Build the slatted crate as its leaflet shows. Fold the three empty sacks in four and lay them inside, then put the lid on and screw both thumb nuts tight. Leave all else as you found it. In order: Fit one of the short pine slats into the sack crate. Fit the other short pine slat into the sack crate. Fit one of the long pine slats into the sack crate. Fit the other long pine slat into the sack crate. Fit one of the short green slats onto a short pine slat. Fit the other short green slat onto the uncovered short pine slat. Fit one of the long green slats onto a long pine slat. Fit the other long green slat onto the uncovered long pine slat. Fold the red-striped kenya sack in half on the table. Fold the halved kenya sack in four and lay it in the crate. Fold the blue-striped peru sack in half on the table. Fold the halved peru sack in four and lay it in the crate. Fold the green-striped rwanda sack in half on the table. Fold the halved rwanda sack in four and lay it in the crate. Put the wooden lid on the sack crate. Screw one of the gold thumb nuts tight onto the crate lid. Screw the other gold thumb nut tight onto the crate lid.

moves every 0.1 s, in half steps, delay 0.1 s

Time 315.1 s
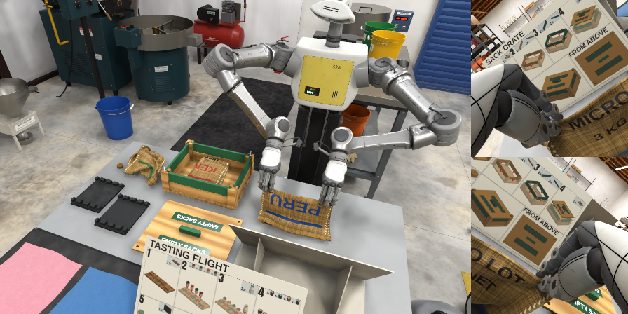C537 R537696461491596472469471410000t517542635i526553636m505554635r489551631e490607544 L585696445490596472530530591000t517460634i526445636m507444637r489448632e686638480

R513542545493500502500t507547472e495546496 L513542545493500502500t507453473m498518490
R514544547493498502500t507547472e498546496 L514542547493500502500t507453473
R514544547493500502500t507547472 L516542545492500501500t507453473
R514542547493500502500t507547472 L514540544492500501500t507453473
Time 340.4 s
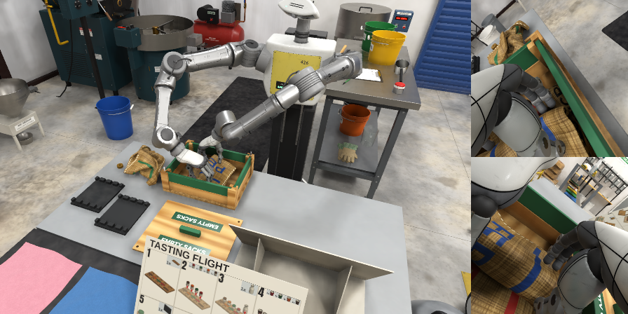C537 R471714495516598494593483468050t513517634i525584635m506584635r488585631e439625577 L481714526516598494593483468051t513483634i525416635m506416635r488416632e569615513

L502496501
R500496503 L500496503
hold
R500496503 L500498503
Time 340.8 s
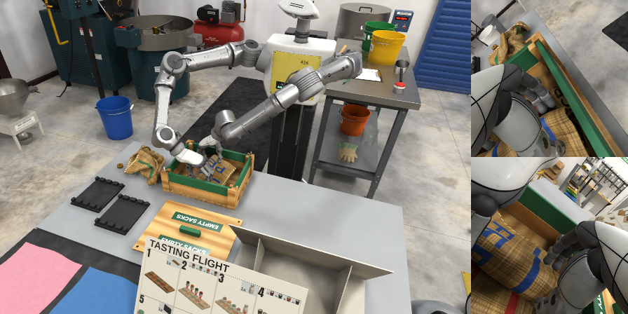C537 R471713496516598494593483468050t513517634i525583635m506584635r488585631e439625577 L481713527516598494593483468051t513483634i525416635m506416635r488416632e569615513

R502496501
L502496501
hold
hold
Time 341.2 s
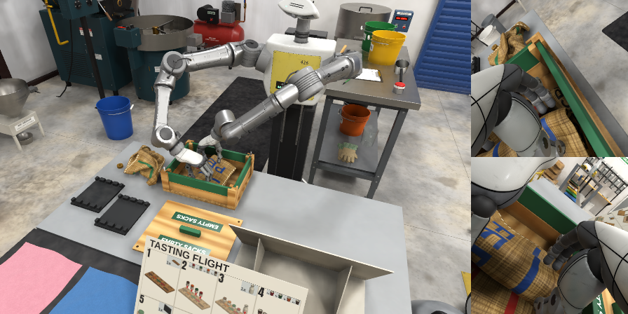C537 R471713495516598494593483468050t513517634i525583635m506584635r488585631e439625577 L481713527516598494593483468051t513483634i525416635m506416635r488416632e569615513

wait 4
L504498501
hold
hold
hold
R504492501 L503490502
R504482501e505488491 L503482502e501502498
